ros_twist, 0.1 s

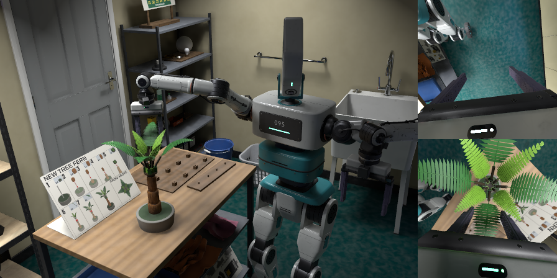R 489 -426 370, 4 4 -100, 64 -77 0, 78. L 308 430 288, 0 0 -100, 0 100 0, 128. Base. Camera 1494 807 1069, -68 -61 -41, -65 76 -4

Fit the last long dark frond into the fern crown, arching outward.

right_twist: {linear: {x: -0.002, y: 0.002, z: -0.033}, angular: {x: 0.00, y: 0.00, z: 0.00}}
right_gripper: {position: 0.068}
left_twist: {linear: {x: 0.000, y: 0.000, z: 0.000}, angular: {x: 0.00, y: 0.00, z: 0.00}}
left_gripper: {position: 0.128}
cmd_vel: {linear: {x: 0.000, y: 0.000}, angular: {z: 0.00}}
